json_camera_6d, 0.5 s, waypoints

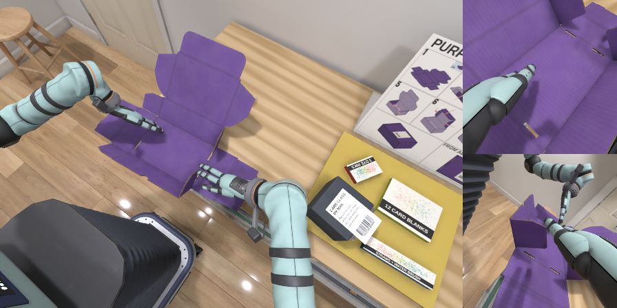R -21 101 579, -25 37 90, -76 -65 5, 24, tips 47 87 62, 22 120 82, 3 129 86. L -279 -35 647, -3 93 36, -68 25 -69, 25, tips 46 -87 63, 23 -120 81, 3 -128 86. Base. Camera 1440, 1 -38 -93
{"right": {"position": [-0.021, 0.101, 0.579], "rotation": [-0.604, 0.664, -0.442, -0.756, -0.653, 0.053], "gripper": 0.024, "thumb": [0.047, 0.087, 0.062], "index": [0.022, 0.120, 0.082], "middle": [0.003, 0.129, 0.086]}, "left": {"position": [-0.279, -0.035, 0.647], "rotation": [0.730, 0.270, -0.628, -0.683, 0.247, -0.687], "gripper": 0.025, "thumb": [0.046, -0.087, 0.063], "index": [0.023, -0.120, 0.081], "middle": [0.003, -0.128, 0.086]}, "base": [0.000, 0.000, 0.000]}

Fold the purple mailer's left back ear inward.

{"right": {"position": [-0.051, 0.014, 0.618], "rotation": [-0.400, 0.743, -0.537, -0.896, -0.440, 0.057], "gripper": 0.024, "thumb": [0.047, 0.088, 0.062], "index": [0.022, 0.120, 0.082], "middle": [0.003, 0.129, 0.086]}, "left": {"position": [-0.282, -0.029, 0.655], "rotation": [0.759, 0.248, -0.602, -0.648, 0.194, -0.736], "gripper": 0.010, "thumb": [0.046, -0.087, 0.063], "index": [0.023, -0.120, 0.081], "middle": [-0.014, -0.112, 0.098]}, "base": [0.000, 0.000, 0.000]}
